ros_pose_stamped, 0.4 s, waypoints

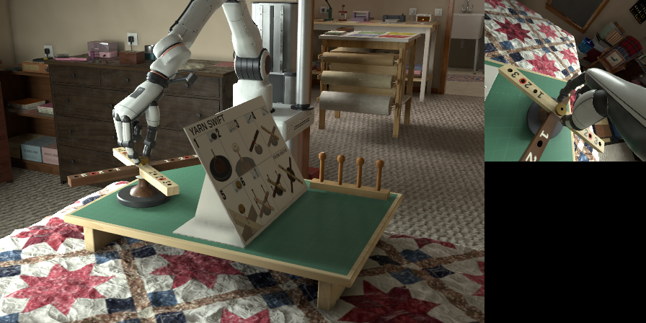R 778 -2 901, -4 1 -100, 90 -43 -4, 13, tips 5 43 177, 39 90 178, 9 63 99, -14 59 88, -31 57 80. Base. Camera 1986 886 1348, -86 -41 -30, -43 90 0
pose: {position: {x: 0.7783, y: -0.0015, z: 0.9014}, orientation: {x: -0.845, y: -0.534, z: 0.013, w: 0.017}}
gripper: {position: 0.0127}
thumb: {thumb_x: 0.0053, thumb_y: 0.0427, thumb_z: 0.1768}
index: {index_x: 0.0390, index_y: 0.0900, index_z: 0.1778}
middle: {middle_x: 0.0090, middle_y: 0.0635, middle_z: 0.0991}
ring: {ring_x: -0.0139, ring_y: 0.0589, ring_z: 0.0882}
little: {little_x: -0.0310, little_y: 0.0573, little_z: 0.0797}
base: {forward: 0.0000, left: 0.0000, turn_left: 0.000}

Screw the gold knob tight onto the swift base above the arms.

pose: {position: {x: 0.7784, y: -0.0016, z: 0.9017}, orientation: {x: -0.845, y: -0.534, z: 0.013, w: 0.017}}
gripper: {position: 0.0000}
thumb: {thumb_x: 0.0123, thumb_y: 0.0611, thumb_z: 0.1759}
index: {index_x: 0.0353, index_y: 0.0721, index_z: 0.1746}
middle: {middle_x: 0.0090, middle_y: 0.0634, middle_z: 0.0991}
ring: {ring_x: -0.0140, ring_y: 0.0590, ring_z: 0.0883}
little: {little_x: -0.0307, little_y: 0.0573, little_z: 0.0798}
